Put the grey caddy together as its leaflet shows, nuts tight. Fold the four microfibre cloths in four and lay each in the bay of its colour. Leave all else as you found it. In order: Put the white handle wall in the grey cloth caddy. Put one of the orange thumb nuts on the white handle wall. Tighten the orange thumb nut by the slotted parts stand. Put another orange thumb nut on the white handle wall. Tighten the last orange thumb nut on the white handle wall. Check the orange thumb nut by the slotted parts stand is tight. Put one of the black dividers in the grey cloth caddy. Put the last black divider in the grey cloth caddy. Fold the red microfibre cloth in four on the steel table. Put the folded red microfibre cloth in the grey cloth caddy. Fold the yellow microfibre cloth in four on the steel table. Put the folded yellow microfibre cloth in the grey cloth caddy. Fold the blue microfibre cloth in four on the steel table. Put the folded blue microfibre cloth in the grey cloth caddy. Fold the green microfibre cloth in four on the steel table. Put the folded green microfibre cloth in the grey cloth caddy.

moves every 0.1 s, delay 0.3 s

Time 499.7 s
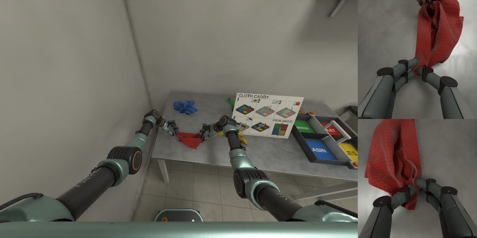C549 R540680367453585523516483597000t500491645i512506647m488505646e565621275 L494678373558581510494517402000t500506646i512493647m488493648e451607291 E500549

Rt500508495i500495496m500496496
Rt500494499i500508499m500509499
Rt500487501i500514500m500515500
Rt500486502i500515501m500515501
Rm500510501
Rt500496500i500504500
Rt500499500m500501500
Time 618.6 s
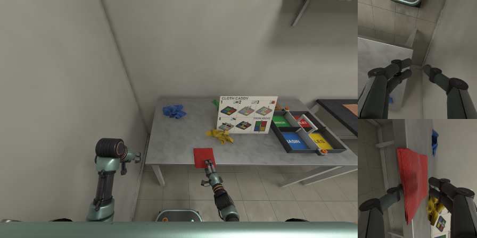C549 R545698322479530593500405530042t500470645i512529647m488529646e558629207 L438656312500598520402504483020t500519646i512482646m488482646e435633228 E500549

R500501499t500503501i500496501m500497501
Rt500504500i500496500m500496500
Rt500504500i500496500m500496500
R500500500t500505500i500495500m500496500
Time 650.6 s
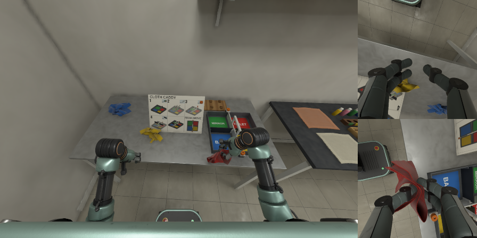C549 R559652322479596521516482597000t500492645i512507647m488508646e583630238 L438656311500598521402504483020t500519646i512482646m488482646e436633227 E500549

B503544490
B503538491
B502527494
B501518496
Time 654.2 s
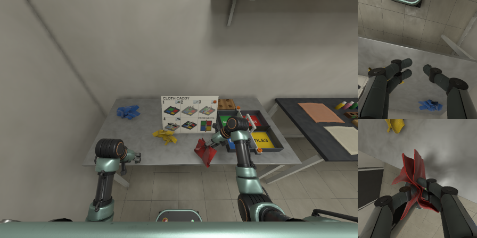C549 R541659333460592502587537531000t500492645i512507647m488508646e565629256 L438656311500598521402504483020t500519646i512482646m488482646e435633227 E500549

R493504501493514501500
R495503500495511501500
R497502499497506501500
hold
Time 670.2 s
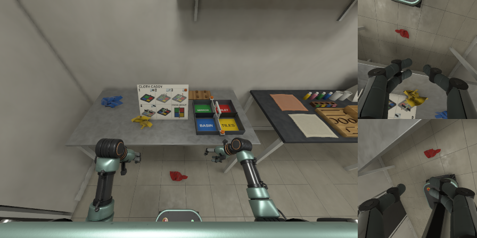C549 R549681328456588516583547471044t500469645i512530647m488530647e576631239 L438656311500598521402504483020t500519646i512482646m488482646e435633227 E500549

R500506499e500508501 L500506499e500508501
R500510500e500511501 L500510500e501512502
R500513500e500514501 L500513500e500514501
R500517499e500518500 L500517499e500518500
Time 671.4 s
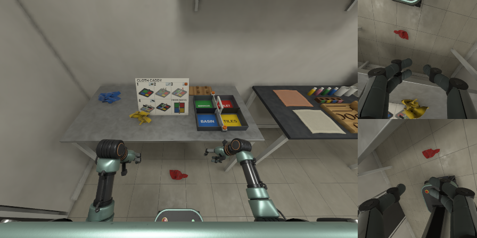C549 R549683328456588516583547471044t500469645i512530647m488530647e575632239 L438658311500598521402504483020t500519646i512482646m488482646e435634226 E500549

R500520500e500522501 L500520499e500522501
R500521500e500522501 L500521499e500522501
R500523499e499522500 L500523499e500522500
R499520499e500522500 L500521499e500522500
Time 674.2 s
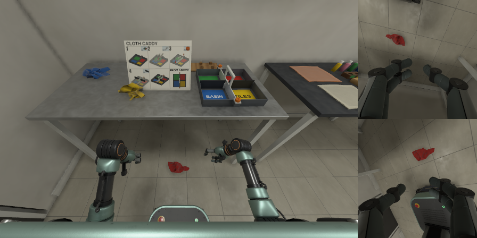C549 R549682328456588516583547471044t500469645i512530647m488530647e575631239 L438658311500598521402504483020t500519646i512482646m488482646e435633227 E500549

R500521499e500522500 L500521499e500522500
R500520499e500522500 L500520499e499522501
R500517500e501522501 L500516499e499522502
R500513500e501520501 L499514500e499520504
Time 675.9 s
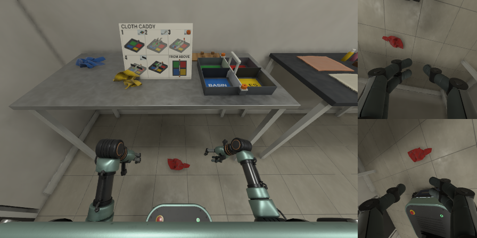C549 R549681328456588516583547471044t500469645i512530647m488530647e575631240 L438656311500598521402504483020t500519646i512482646m488482646e435633228 E500549

R500522500e499522500 L500522499e500522499
R500524499e499522500 L500524499e501522498
R500526499e499523500 L500527499e501522498
R500525499e499522500 L500525500e500522499
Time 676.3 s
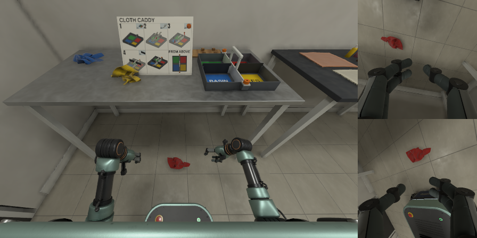C549 R549681328456588516583547471044t500469645i512530647m488530647e575631239 L438656311500598521402504483020t500519646i512482646m488482646e435633227 E500549

R500523500e499522500 L500523500e500522500
R500521500e499522501 L500521500e500522500
R500520500e500522500 L500521499e500522500
R500521500e500522500 L500521499e500522500
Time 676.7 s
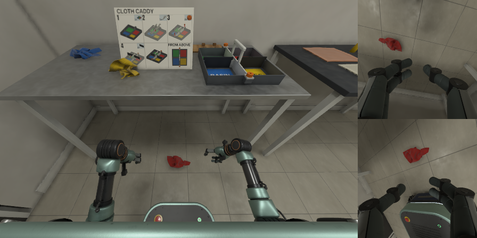C549 R549683328456588516583547471044t500469645i512530647m488530647e575631239 L438658311500598521402504483020t500519646i512482646m488482646e435633227 E500549

R500521499e500522500 L500521499e500522500
R500522499e499522500 L500522500e500522500
R500521500e499522500 L500521500e500522501
R500522500e499522500 L500521500e500522500
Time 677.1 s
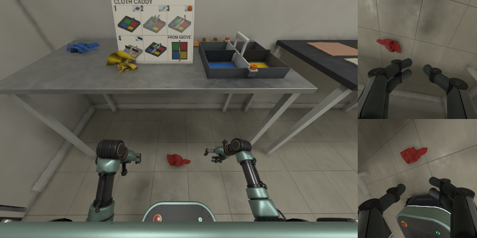C549 R549683328456588516583547471044t500469645i512530647m488530647e575631239 L438658311500598521402504483020t500519646i512482646m488482646e435633227 E500549

R500521500e500522500 L500521499e500522500
R499520499e500522500 L500521499e500522500
R500520499e500522500 L500520499e500522501
R500522500e500522500 L500522500e500522500
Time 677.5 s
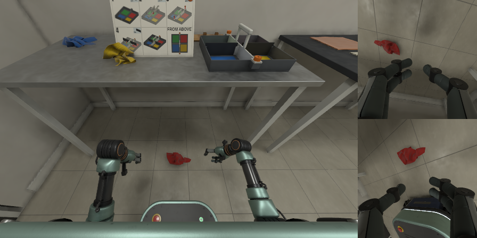C549 R549683328456588516583547471044t500469645i512530647m488530647e575631239 L438658311500598521402504483020t500519646i512482646m488482646e435633227 E500549

R500522500e500522500 L500522500e500522500
R500521500e500522500 L500521500e500522500
R500520500e500522500 L500520499e500522501
R500520500e500522500 L500520499e500522501
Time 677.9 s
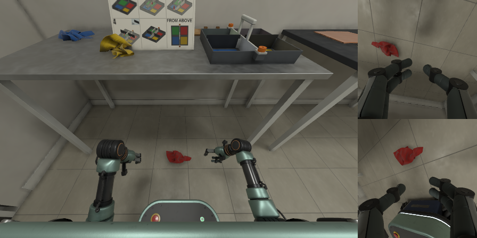C549 R549683328456588516583547471044t500469645i512530647m488530647e575631239 L438658311500598521402504483020t500519646i512482646m488482646e435633227 E500549

R500521500e500522500 L500522499e500522500
R500521499e500522500 L500521500e500522500
R500521499e500522500 L500521500e500522501
R500521500e500522500 L500521500e500522500
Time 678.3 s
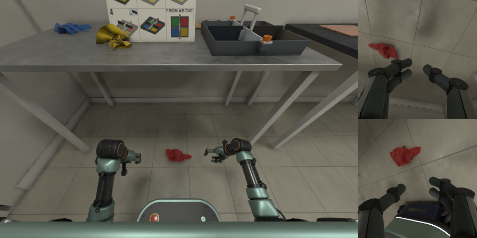C549 R549683328456588516583547471044t500469645i512530647m488530647e575631240 L438658311500598521402504483020t500519646i512482646m488482646e435633227 E500549

R500521500e500522500 L500521500e500522500
R500521500e500522500 L500521500e500522500
R500521500e500522500 L500522500e500522500
R500520500e500522500 L500520499e500522500
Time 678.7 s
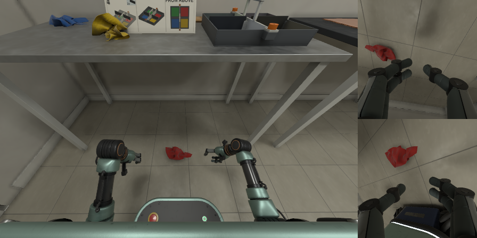C549 R549683328456588516583547471044t500469645i512530647m488530647e575631240 L438658311500598521402504483020t500519646i512482646m488482646e435633227 E500549

R500521500e500522500 L500521499e500522500
R500522499e500523500 L500522499e500523500
R500522499e500523500 L500523500e500523500
R500522500e500523500 L500522500e500523500
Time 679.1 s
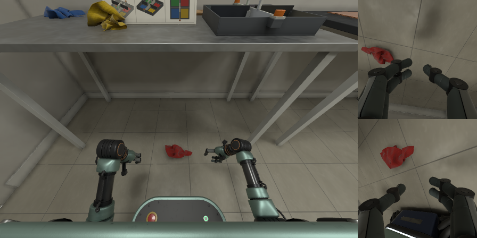C549 R549683328456588516583547471044t500469645i512530647m488530647e575631240 L438658311500598521402504483020t500519646i512482646m488482646e435633227 E500549

R500521500e500522500 L500521500e500522501
R500521500e500522500 L500521500e500522500
R500521500e500522500 L500521500e500522500
R500521500e500522500 L500521500e500522500
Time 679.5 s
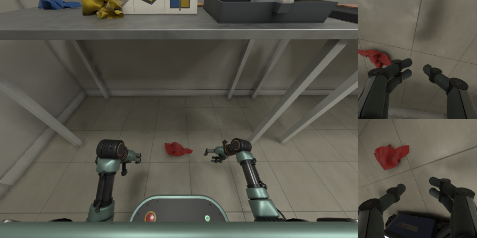C549 R549683328456588516583547471044t500469645i512530647m488530647e575631240 L438658311500598521402504483020t500519646i512482646m488482646e435633227 E500549

R500520500e500522500 L500520500e500522500
R500518500e500522500 L500518500e499522501
R500515500e501522500 L500515499e499522503
R500511500e501517500 L500512500e499517502
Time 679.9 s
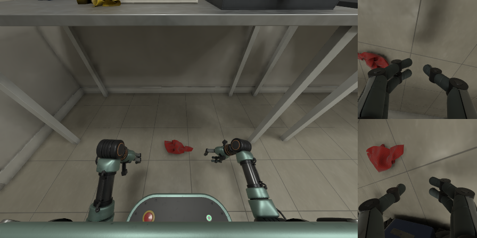C549 R549682328456588516583547471044t500469645i512530647m488530647e575631240 L438658312500598521402504483020t500519646i512482646m488482646e435633227 E500549

R500508500e500511500 L500508500e500511501
R500504500e500505500 L500504500e500505500
hold
hold
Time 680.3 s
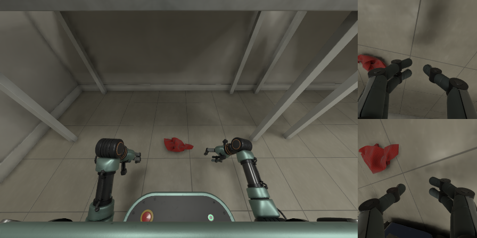C549 R549681328456588516583547471044t500469645i512530647m488530647e576631240 L438656312500598521402504483020t500519646i512482646m488482646e435633228 E500549

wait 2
B500503500
B502514500
B505529500
B507541501
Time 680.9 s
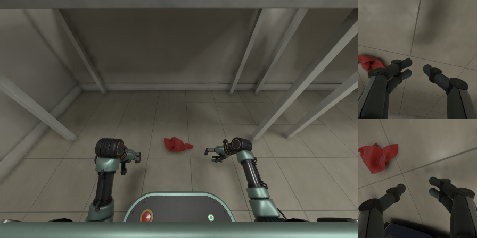C549 R549681328456588516583547471044t500469645i512530647m488530647e576631240 L438656312500598521402504483020t500519646i512482646m488482646e435633228 E500549

B507542501
B505533500
B502515500
hold
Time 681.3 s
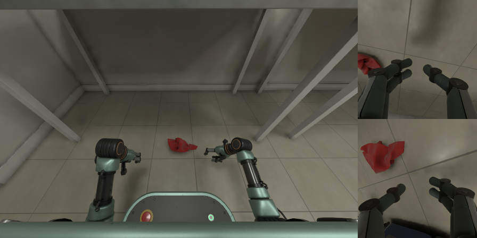C549 R549681328455588516583547471044t500469645i512530647m488530647e575631240 L438656311500598521402504483020t500519646i512482646m488482646e435633228 E500549

hold
hold
hold
hold
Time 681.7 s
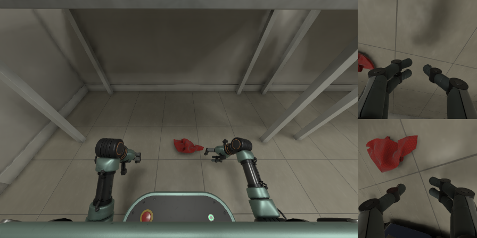C549 R549681328456588516583547471044t500469645i512530647m488530647e576631240 L438656312500598521402504483020t500519646i512482646m488482646e435633228 E500549

R497500505500497497500t500501500i500499500m500499500
R495501511499494494500
R492502517499491491500
R492503518499490490500
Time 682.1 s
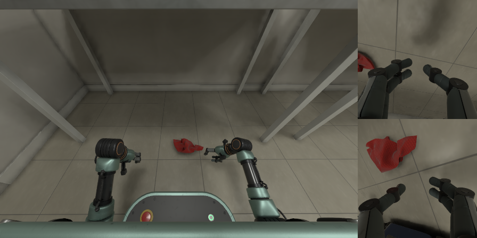C549 R549681328456588516583547471044t500469645i512530647m488530647e576631240 L438656312500598521402504483020t500519646i512482646m488482646e435633228 E500549

R494502512499493493500
R497500505500497496500
hold
hold
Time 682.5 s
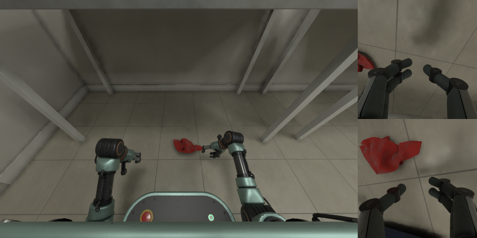C549 R546682335466593509592536482042t500470645i512529647m488529647e566631250 L438656311500598521402504483020t500519646i512482646m488482646e435633228 E500549

hold
hold
hold
R500499501
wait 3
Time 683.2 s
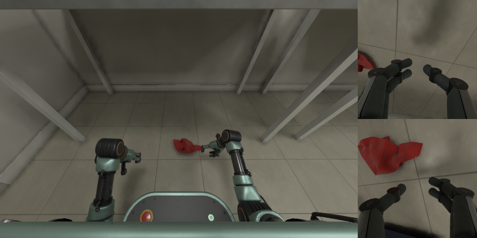C549 R546682335467594509592534482042t500470645i512529647m488529647e565631251 L438656311500598521402504483020t500519646i512482646m488482646e435633228 E500549

R503502511
R506504524
R509505536
R509506539
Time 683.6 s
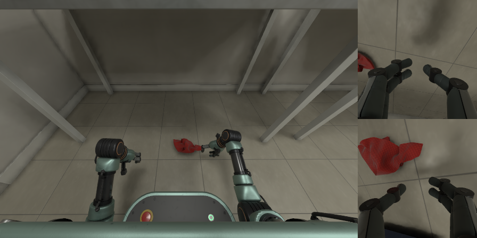C549 R546682336467594509592534482042t500470645i512529647m488529647e565631252 L438656311500598521402504483020t500519646i512482646m488482646e435633228 E500549

R505507534500497499500
R499507524500493497500
R492507512501489495500
R488507505501486495500
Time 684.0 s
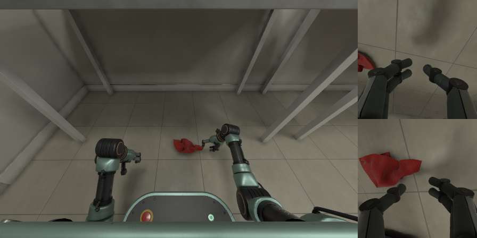C549 R549685350466594509592535483042t500470645i512529647m488529647e566625267 L438656311500598521402504483020t500519646i512482646m488482646e435633228 E500549

R486507501500485495500
R487507500500486494500
R486507500500487492500
R487508500500489490500
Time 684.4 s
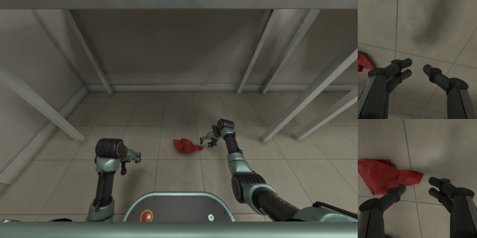C549 R546689354471596504596529498042t500470645i512529647m488529647e561622274 L438656311500598521402504483020t500519646i512482646m488482646e435633228 E500549

R488508501501493487500
R489508499501496486500
R490506500501498487500
R493504500500499490500
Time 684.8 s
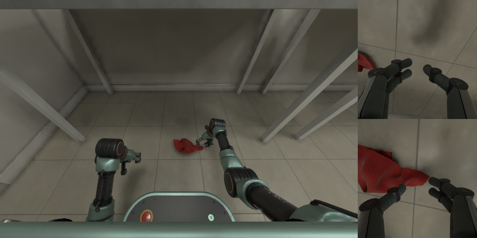C549 R541692354482598499597518515042t500470645i512529647m488529647e553620277 L438656311500598521402504483020t500519646i512482646m488482646e435633228 E500549

R496502500500500494500
hold
hold
R499503499
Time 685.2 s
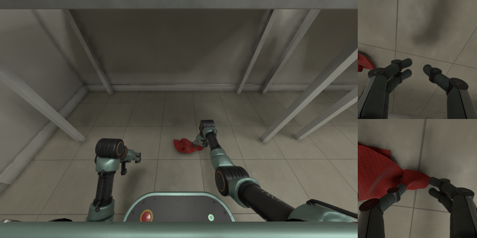C549 R538695354499600499598501518042t500470645i512529647m488529647e546618278 L438656311500598521402504483020t500519646i512482646m488482646e435633228 E500549

R498507499
R498509499
R498509499501500500500
R499509499
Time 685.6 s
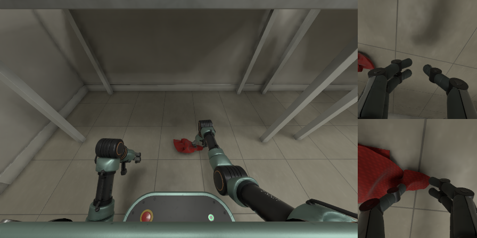C549 R537696354500600499598500518042t500470645i512529647m488529647e546618278 L438656311500598521402504483020t500519646i512482646m488482646e435633228 E500549

R498508499
R499504500
hold
hold
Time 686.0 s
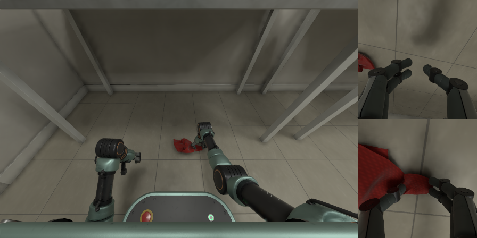C549 R537700354500600500598500518042t500470645i512529647m488529647e546618279 L438656311500598521402504483020t500519646i512482646m488482646e435633228 E500549

Rt500504500i500495500m500495500
Rt500505500i500494500
hold
Rt500505500i500494500m500494500
Rt500505500i500494500
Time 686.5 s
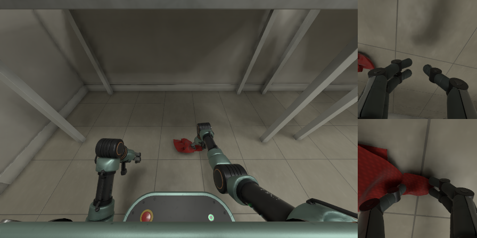C549 R536701354500600500598500518039t500471645i512527647m488529647e546617279 L438656311500598521402504483020t500519646i512482646m488482646e435633228 E500549

Rt500505500i500494500m500494500
Rt500505500i500494500m500494500
Rt500505500i500494500m500494500
Rt500505500i500494500m500494500
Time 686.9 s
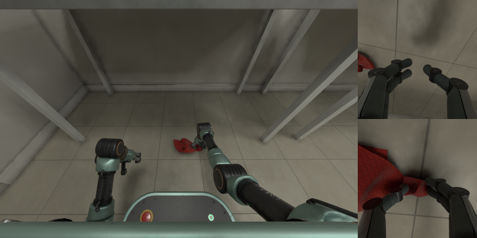C549 R536701354500600500598500518029t500477645i512520647m488525647e546617279 L438656311500598521402504483020t500519646i512482646m488482646e435633228 E500549

Rt500505500i500494500m500494500
Rt500505500i500494500m500494500
Rt500505500i500493500m500494500
Rt500506499i500493499m500494499
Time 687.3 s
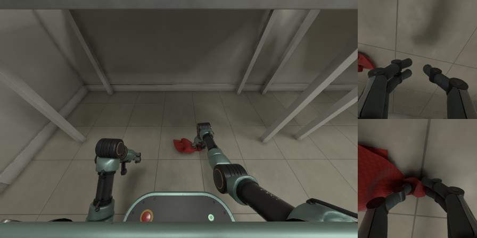C549 R536701354500600500598500518019t500481646i512514647m488521647e546617279 L438656311500598521402504483020t500519646i512482646m488482646e435633228 E500549

Rt500506499i500493499m500494499
Rt500506500i500493500m500494500
Rt500505500i500494500m500495500
Rt500500499m500495500
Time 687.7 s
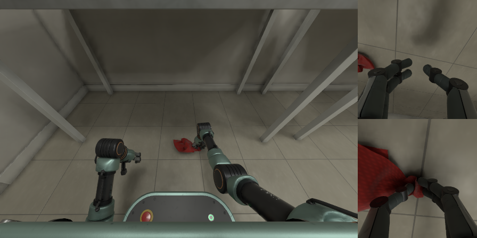C549 R536701354500600500598500518008t500486646i512507647m488515647e546617279 L438656311500598521402504483020t500519646i512482646m488482646e435633228 E500549

Rm500494500
Rt500500499m500494499
Rm500494500
Rt500501500m500494500
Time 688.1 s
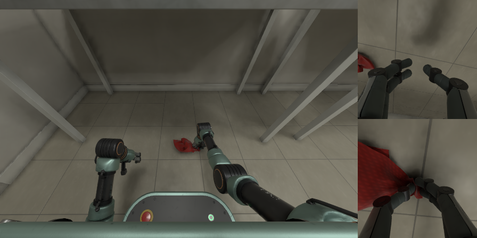C549 R536701354500600500598500518002t500487646i512503648m488510647e546617279 L438656311500598521402504483020t500519646i512482646m488482646e435633228 E500549

Rm500494500
Rt500504499i500496498m500497498
Rt500508497i500494497m500494497
Rt500509496i500493496m500493496
hold
Rt500508497
hold
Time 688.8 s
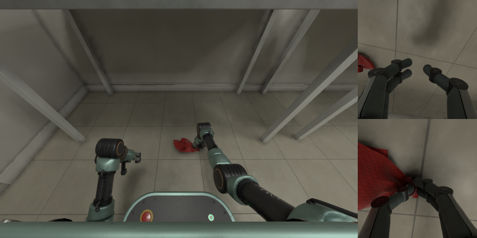C549 R536701354500600500598500518000t500488645i512501647m488506647e546617279 L438656311500598521402504483020t500519646i512482646m488482646e435633228 E500549

hold
Rt500513495i500489495m500489495
Rt500520490i500484491m500484492
Rt500521490i500483491m500483492
hold
Ri500483491m500484492
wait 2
R500497498500499502500
R500492498500499504500
R502487499500500505500
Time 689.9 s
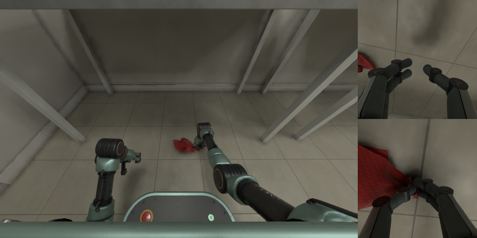C549 R537701354500600500598500518000t500490644i512501647m488505647e546617279 L438656311500598521402504483020t500519646i512482646m488482646e435633228 E500549

R502483499500500506500
R502481499500500506500
R502481500500500506500
R502484500500500506500
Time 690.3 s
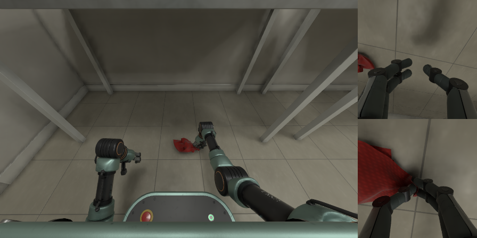C549 R537696354494600500598506518000t500490644i512501647m488504646e548619277 L438656311500598521402504483020t500519646i512482646m488482646e435633228 E500549

R502488500499500505500
R501493499
hold
hold
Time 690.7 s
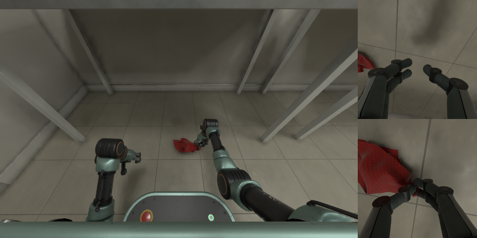C549 R537690353486599500597514518000t500490644i512501647m488504646e550621275 L438656311500598521402504483020t500519646i512482646m488482646e435633228 E500549

R500499500
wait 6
R502487499502497502500
R503473497504493505500
R505462495505489507500
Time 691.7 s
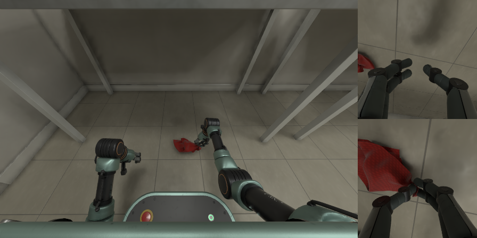C549 R537689353486599499597514518000t500490644i512501647m488504646e551621275 L438656311500598521402504483020t500519646i512482646m488482646e435633228 E500549

R505457494506487508500
R506454494506487508500
R505454493506486508500
R502460491507486507500
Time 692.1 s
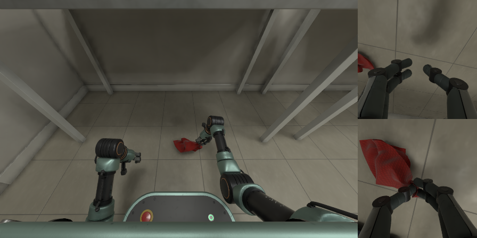C549 R538678352478598503593520530000t500490644i512501647m488504646e554624271 L438656311500598521402504483020t500519646i512482646m488482646e435633228 E500549

R498466489508486505500
R496471488509486504500
R495471488509485504500
R496470488509485504500
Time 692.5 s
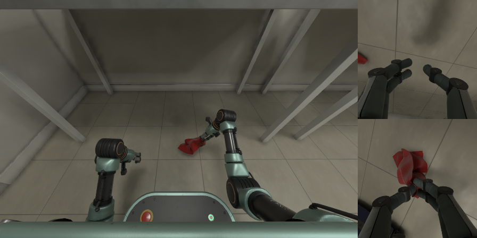C549 R540661349468594508583524549000t500490644i512501647m488504646e559626267 L438656311500598521402504483020t500519646i512482646m488482646e435633228 E500549

R496471488509486504500
R496471488509486504500
R496471489509486503500
R496471489509486503500
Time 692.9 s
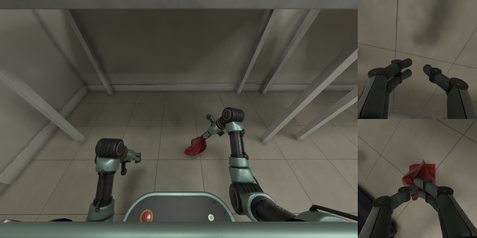C549 R538649344461591513570520568000t500490644i512501647m488504646e561627264 L438656311500598521402504483020t500519646i512482646m488482646e435633228 E500549

R496471488509486504500
R495473488510487504500
R493475489511487502500
R491476490512488502500
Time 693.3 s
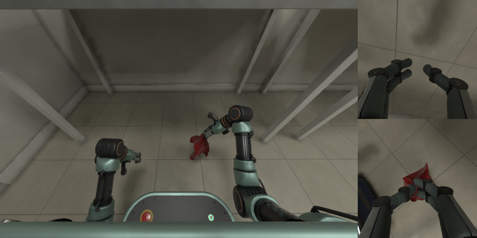C549 R536637340454587516554513583000t500490644i512501647m488504646e565627263 L438656311500598521402504483020t500519646i512482646m488482646e435633228 E500549

R490477490512488502500
R491478489513488501500
R491479490513488501500
R490479490513488502500
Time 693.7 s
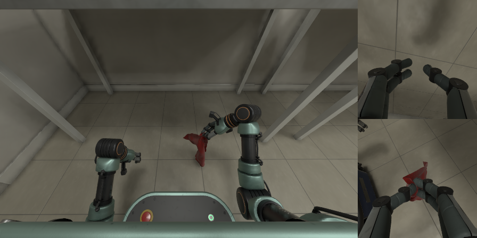C549 R533628336449583520540502592000t500491644i512501647m488504646e566628261 L438656311500598521402504483020t500519646i512482646m488482646e435633228 E500549

R490479490512489502500
R491478489513489501500
R491478490513489501500
R491478489513488501500
